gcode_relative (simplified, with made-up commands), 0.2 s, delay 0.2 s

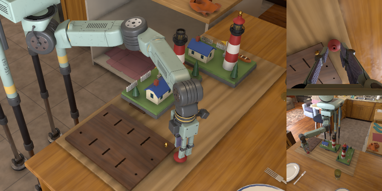R 868 33 70, 0 0 -100, 93 -38 0, 34. Base. Camera 1274 -616 996, -49 55 -68, 75 66 0

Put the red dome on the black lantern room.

G91 G1 X0.2 Y0.9 Z-5.1
